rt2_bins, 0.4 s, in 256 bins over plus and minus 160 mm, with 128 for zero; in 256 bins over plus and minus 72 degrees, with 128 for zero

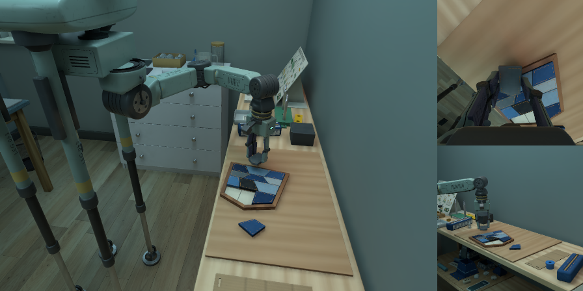R 630 94 72, 0 1 -100, 83 -56 0, 43. Base. Camera 655 -728 608, -17 83 -53, 98 20 0

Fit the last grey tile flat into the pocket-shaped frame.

0 120 55 125 129 128 154 175 128 128 128
